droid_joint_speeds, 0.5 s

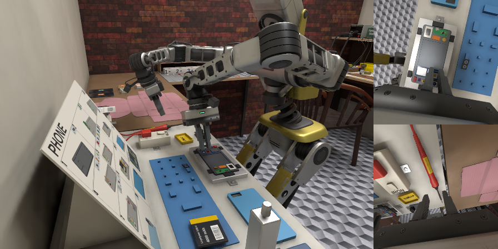R joints 93 30 -93 75 -71 102 -127, 465 -157 87, -34 4 -94, -11 -99 0, 33. L joints 110 16 -120 100 103 -84 -20, 406 113 48, -3 35 -94, 99 -10 -7, 11. Torso joints 318. Base. Camera 743 719 409, -38 -84 -39, -91 41 0

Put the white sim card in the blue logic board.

[0.00, 0.00, 0.00, 0.00, 0.00, 0.00, 0.00, 0.70, -0.05, -0.03, -0.03, -0.02, -0.05, 0.02, 0.03, 0.91, 0.000, 0.000, 0.000, 0.000]
